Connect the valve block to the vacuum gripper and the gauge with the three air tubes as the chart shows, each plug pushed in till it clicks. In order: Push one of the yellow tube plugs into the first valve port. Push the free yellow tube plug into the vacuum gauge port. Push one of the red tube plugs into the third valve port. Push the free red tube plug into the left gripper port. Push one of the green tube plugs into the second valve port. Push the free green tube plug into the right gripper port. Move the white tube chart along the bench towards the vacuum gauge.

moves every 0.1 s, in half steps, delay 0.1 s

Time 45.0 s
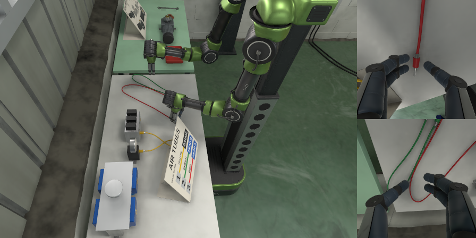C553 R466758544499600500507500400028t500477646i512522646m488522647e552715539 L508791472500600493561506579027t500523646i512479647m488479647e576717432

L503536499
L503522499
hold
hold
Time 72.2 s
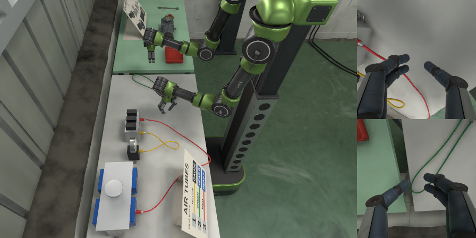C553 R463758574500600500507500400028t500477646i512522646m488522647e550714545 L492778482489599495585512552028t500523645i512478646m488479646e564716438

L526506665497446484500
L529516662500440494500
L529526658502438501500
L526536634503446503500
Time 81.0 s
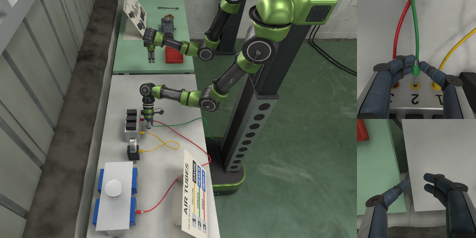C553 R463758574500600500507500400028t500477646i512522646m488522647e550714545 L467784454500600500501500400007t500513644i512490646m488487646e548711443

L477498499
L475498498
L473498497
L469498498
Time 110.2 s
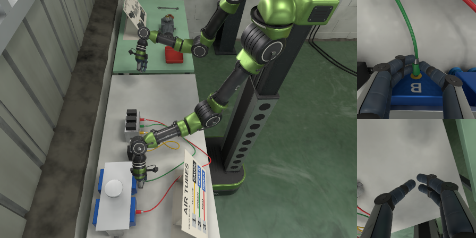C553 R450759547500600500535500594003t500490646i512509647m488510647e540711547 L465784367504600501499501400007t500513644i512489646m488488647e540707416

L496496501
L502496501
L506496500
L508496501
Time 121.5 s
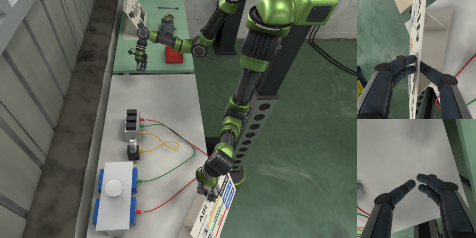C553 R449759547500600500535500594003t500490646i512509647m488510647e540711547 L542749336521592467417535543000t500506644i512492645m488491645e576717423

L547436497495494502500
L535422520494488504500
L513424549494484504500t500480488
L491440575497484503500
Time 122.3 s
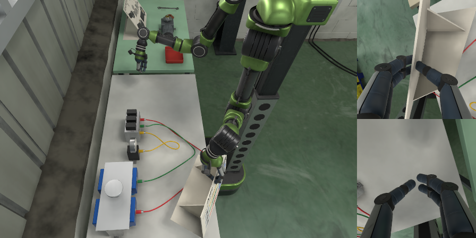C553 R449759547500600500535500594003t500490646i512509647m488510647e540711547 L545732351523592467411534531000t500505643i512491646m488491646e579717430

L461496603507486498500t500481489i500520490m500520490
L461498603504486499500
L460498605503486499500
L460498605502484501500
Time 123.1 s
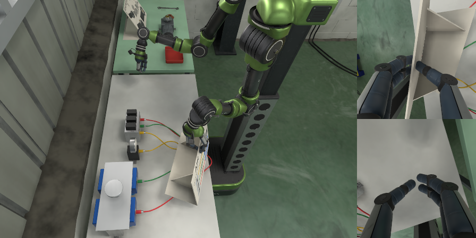C553 R449759547500600500535500594003t500490646i512509647m488510647e540711547 L531731386531592475408535516000t500505643i512491646m488491646e591716440

L460514598501484503500
L465530590502484501500
L464550568500486500500
L457566540500490500500
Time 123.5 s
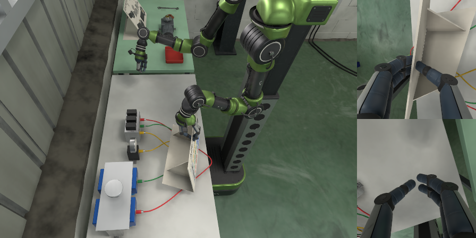C553 R449759547500600500535500594003t500490646i512509647m488510647e540711547 L524734402533592478407535507000t500505643i512491646m488491646e595716437

L445568517
L434556507502496501500
L434540503
L443532500
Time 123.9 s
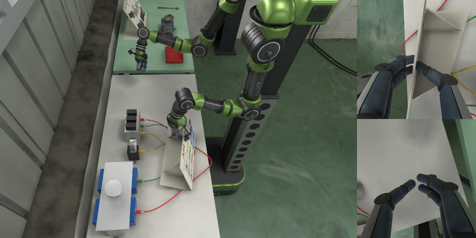C553 R449759547500600500535500594003t500490646i512509647m488510647e540711547 L515743406534592478407535504000t500505643i512492646m488491646e592716434

L463526498t500479487i500518491m500519490
hold
hold
L506510496
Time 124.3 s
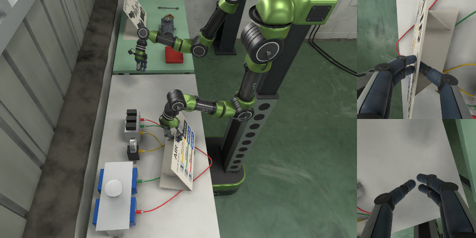C553 R449759547500600500535500594003t500490646i512509647m488510647e540711547 L506747407534592479407536504000t500505643i512492645m488491645e585717432

hold
hold
hold
L505506498
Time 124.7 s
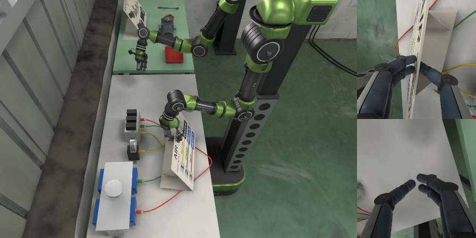C553 R449759547500600500535500594003t500490646i512509647m488510647e540711547 L507747407534592479406535504000t500505643i512492645m488491645e585717432

hold
L508506496
L516502495501500504500
L525498496501500509500
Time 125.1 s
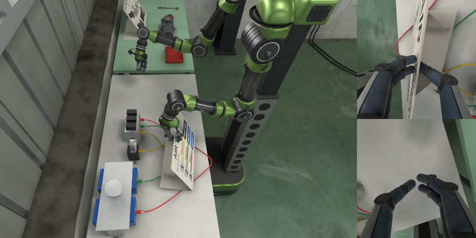C553 R449759547500600500535500594003t500490646i512509647m488510647e540711547 L506747407534592479406535504000t500505643i512492645m488491645e585717432

L532496494502500513500
L535494495501500515500
L536492493501500515500
L536492493502500513500
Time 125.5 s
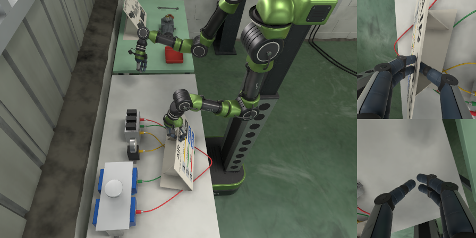C553 R449759547500600500535500594003t500490646i512509647m488510647e540711547 L510745407527594480404528504000t500506643i512492645m488491645e591716434

L527496494501500509500
hold
hold
Lt500478487m500519492
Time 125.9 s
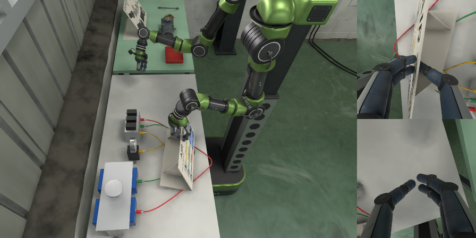C553 R449759547500600500535500594003t500490646i512509647m488510647e540711547 L513744406522595480403523504000t500506643i512492645m488491645e597715436

hold
hold
L503498499
hold
hold
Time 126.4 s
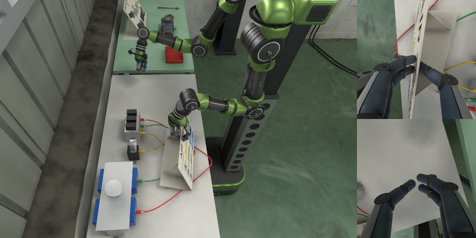C553 R449759547500600500535500594003t500490646i512509647m488510647e540711547 L513743406522595480403523504000t500506643i512492645m488491646e597715436

L503500497
L503498499
hold
hold
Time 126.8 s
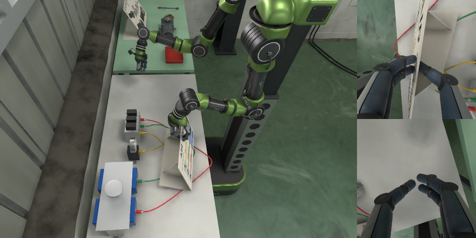C553 R449759547500600500535500594003t500490646i512509647m488510647e540711547 L513743406522595480403524504000t500506643i512492645m488491646e597715435

hold
L503498499
hold
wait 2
L502500501t500481489i500516493m500516493
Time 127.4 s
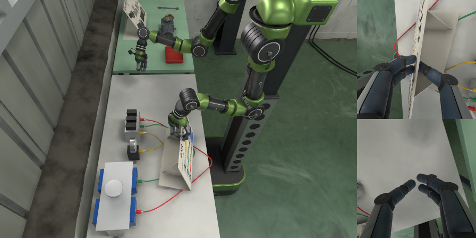C553 R449759547500600500535500594003t500490646i512509647m488510647e540711547 L513743406522595480403524504000t500506643i512492645m488491646e597715435

Lt500492496i500507497m500507497
Lt500501500i500499500m500499500
Lt500502500i500498500m500498500
Lt500503500i500497500m500497500
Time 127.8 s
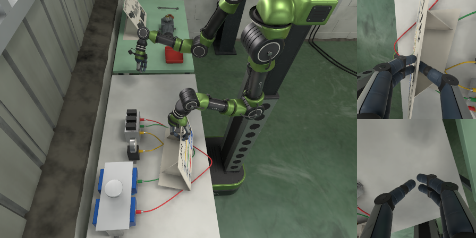C553 R449759547500600500535500594003t500490646i512509647m488510647e540711547 L513743406522595480403524504000t500507644i512491645m488490646e597715435

Lt500503500i500496500m500496500
Lt500513501i500489501m500490501
L503500499t500521501i500481501m500482500
Lt500520501i500482501m500483500
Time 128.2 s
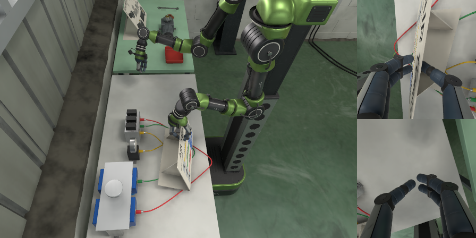C553 R449759547500600500535500594003t500490646i512509647m488510647e540711547 L513743406522595480403524504015t500515644i512484646m488483646e597715435

hold
Li500494500m500494500
Lt500503500
hold
hold
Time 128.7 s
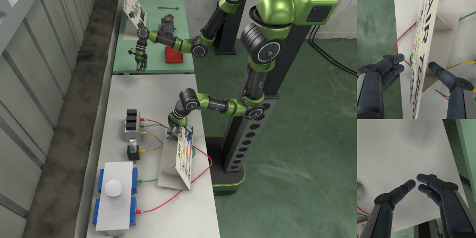C553 R449759547500600500535500594003t500490646i512509647m488510647e540711547 L513743406522595480403523504047t500532645i512469647m488469646e597715435

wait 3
L504500499
hold
hold
L503498499
hold
hold
R513494500t500494500i500506500m500505500 L492478497
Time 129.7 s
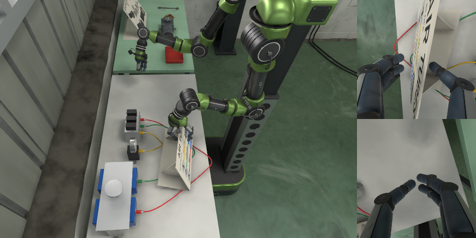C553 R449759547500600500535500594003t500490646i512509647m488510647e540711547 L513743406522595480403523504048t500533645i512468647m488469646e597715436

R525488502t500485500i500515500m500513500 L483456494499500502500
R539482503t500478500i500522500m500521500 L477426480
R549476504 L482408460499500504500
R562472504t500490499 L497408434496500505500
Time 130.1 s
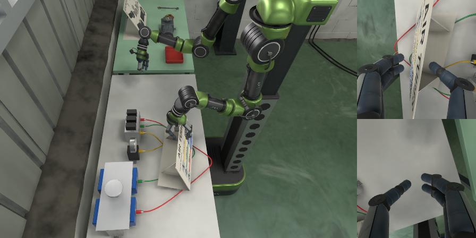C553 R451758547500600500535500594019t500481646i512517647m488517647e543712547 L511739406522596480403523504048t500533645i512468647m488469646e592716434

R571468503 L516420410496500505500
R577466503 L532438395496498507500
R579464504 L542450388496498507500
R573466504 L548458383494498506500
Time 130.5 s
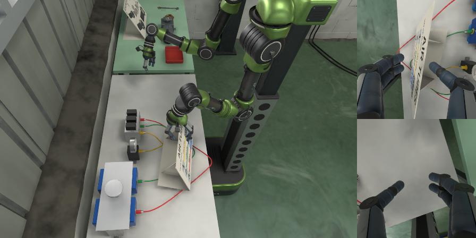C553 R461754548499600500535501594047t500467645i512531647m488531647e552715546 L511725394519596479402520503048t500533645i512468647m488469646e582717433

R564472505 L548462385494498506500
R549478504 L541466398494500504500
R537484502 L535472417495500502500
R523490501 L522482446
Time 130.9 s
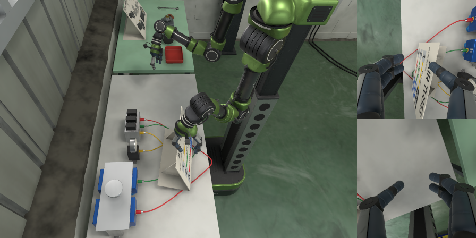C553 R473748548499600500535501594048t500467645i512532647m488532647e561716544 L518717375515596476401516502048t500533645i512468647m488469646e577717429

R513494500 L513490475497500501500
hold
hold
hold
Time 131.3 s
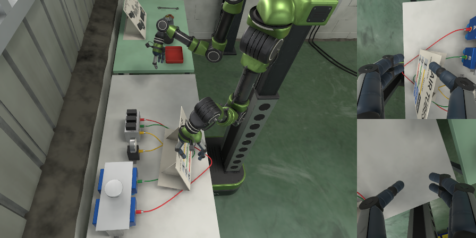C553 R476747548500600500535500594048t500467645i512532647m488532647e563717544 L521715366514596475401515502048t500533645i512468647m488469646e574717426

hold
hold
hold
hold
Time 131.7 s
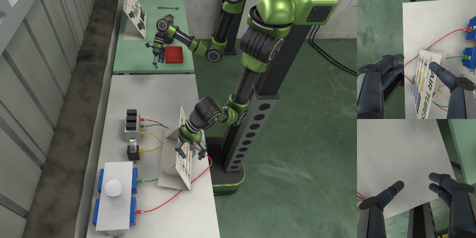C553 R477747548500600500535500594048t500467645i512532647m488532647e563717544 L521714366514596475401515502048t500533645i512468647m488469646e574717426

hold
hold
hold
hold
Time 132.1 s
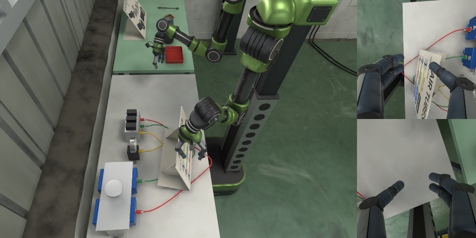C553 R477747548500600500535500594048t500467645i512532647m488532647e563717544 L521715366514596475401515502048t500533645i512468647m488469646e574717426

hold
hold
hold
hold
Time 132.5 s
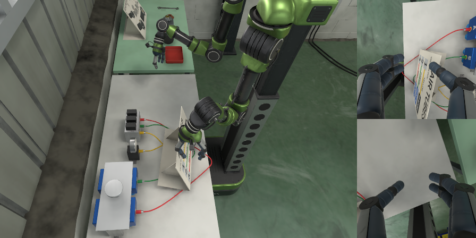C553 R477747548500600500535500594048t500467645i512532647m488532647e563717544 L521715366514596475401515502048t500533645i512468647m488469646e574717426

done
